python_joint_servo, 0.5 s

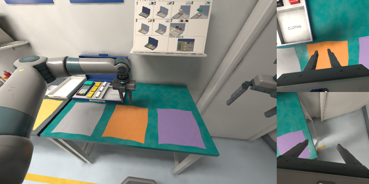R joints 106 78 -85 120 -86 102 -113, 479 -471 209, 15 -7 -99, -42 -91 0, 128. L joints 97 34 -96 111 91 -85 76, 575 135 93, 7 0 -100, 0 -100 0, 42. Torso joints 595. Base. Head 6 40. Camera 140 8 550, 76 8 -65, 11 -99 0
right.servo_j([1.851, 1.368, -1.485, 2.103, -1.498, 1.787, -1.975])
right.gripper.move(0.128)
left.servo_j([1.690, 0.598, -1.669, 1.929, 1.583, -1.492, 1.328])
left.gripper.move(0.042)
torso.move(0.595)
base.move(0.000, 0.000, 0.000)
head.move(0.106, 0.699)

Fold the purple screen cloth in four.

right.servo_j([1.824, 1.307, -1.498, 2.104, -1.506, 1.787, -1.694])
right.gripper.move(0.086)
left.servo_j([1.688, 0.562, -1.664, 1.961, 1.585, -1.495, 1.394])
head.move(0.105, 0.697)
